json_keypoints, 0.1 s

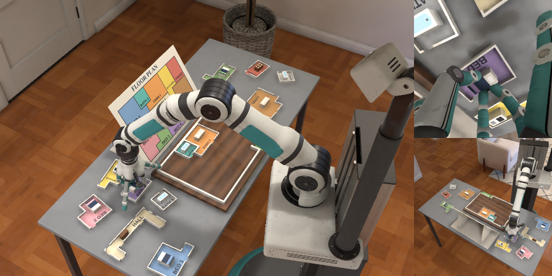R 657 -76 33, -1 -1 -100, 94 -35 0, 23, tips 0 -19 146, 106 -34 135, 11 17 146, -12 17 146, -108 -35 134. Base. Camera 214 949 1505, 11 -66 -75, -99 -17 0
{"arm": {"points": [658.1, -74.9, 153.1, 637.1, -68.5, 33.1, 677.7, -83.6, 33.1], "thumb": [0.0, -18.6, 146.4], "index": [105.8, -34.4, 135.0], "middle": [10.8, 16.8, 146.1], "ring": [-11.5, 17.0, 146.0], "little": [-108.1, -35.3, 133.5]}, "base": [0.0, 0.0, 0.000]}

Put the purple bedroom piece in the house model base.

{"arm": {"points": [654.6, -77.5, 171.0, 641.5, -72.6, 51.0, 668.1, -82.5, 51.1], "thumb": [0.0, -8.5, 141.3], "index": [99.7, -32.3, 139.5], "middle": [7.8, 8.8, 142.1], "ring": [-8.0, 10.7, 142.9], "little": [-100.7, -32.8, 139.4]}, "base": [0.0, -0.1, 0.000]}
